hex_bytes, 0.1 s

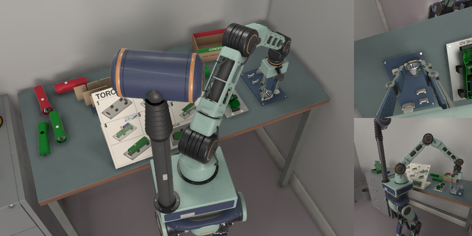R 371 1295 1163, 0 100 0, -93 0 -38, 42. Base. Camera 1355, -2 79 62, 100 3 0

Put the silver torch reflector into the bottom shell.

801807745800800800C3F800800800
